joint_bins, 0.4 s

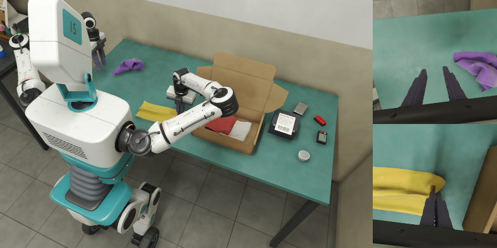R joints 118 45 -124 112 -75 69 -126, 420 -206 29, -1 4 -100, 7 -100 -4, 3. L joints 109 51 -99 90 102 -96 -47, 494 295 128, 0 0 -100, 100 7 0, 39. Torso joints 259. Base. Camera -360 -579 1018, 58 25 -77, 40 -91 1

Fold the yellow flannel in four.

123 128 126 128 123 123 128 0 128 128 128 128 128 128 128 77 128 128 128 128
